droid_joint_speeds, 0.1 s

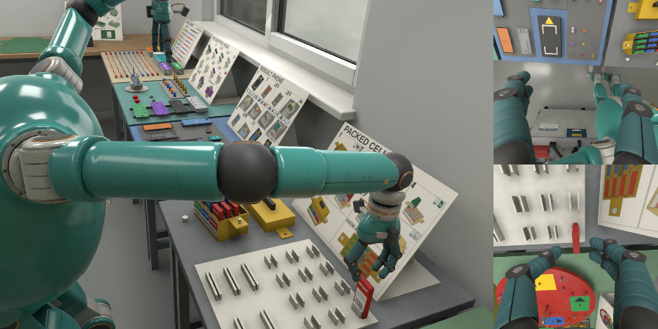R joints 109 65 -103 55 114 -76 8, 619 -410 118, 1 0 -100, 100 0 1, 40, tips 0 -29 145, 12 28 147, -12 28 147. L joints 140 98 -83 104 -58 115 -48, 370 356 405, 0 -1 -100, 0 -100 1, 126, tips 0 75 145, 12 -74 147, -12 -74 147. Torso joints 433. Base. Camera 114 -907 696, 35 81 -46, 92 -38 5

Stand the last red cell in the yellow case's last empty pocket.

[-0.14, -0.07, 0.03, -0.07, -0.01, 0.10, 0.02, 0.76, 0.000, 0.000, 0.000, 0.000, 0.000, 0.000, 0.000, 0.000, 0.000, 0.00, 0.00, 0.00, 0.00, 0.00, 0.00, 0.00, 0.00, 0.000, 0.000, 0.000, 0.000, 0.000, 0.000, 0.000, 0.000, 0.000, 0.000, 0.000, 0.000, 0.00]
